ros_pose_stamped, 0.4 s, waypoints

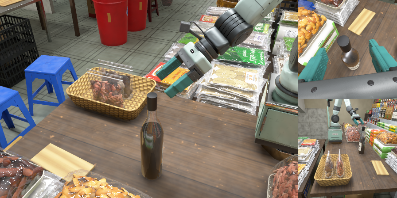R 292 -398 358, 47 -62 -63, -80 -60 0, 81. Camera 874 -191 757, -74 -33 -59, -40 91 0
pose: {position: {x: 0.2920, y: -0.3983, z: 0.3579}, orientation: {x: 0.808, y: -0.404, z: 0.384, w: 0.191}}
gripper: {position: 0.0808}

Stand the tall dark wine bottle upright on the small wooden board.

pose: {position: {x: 0.3012, y: -0.3938, z: 0.3591}, orientation: {x: 0.809, y: -0.401, z: 0.386, w: 0.189}}
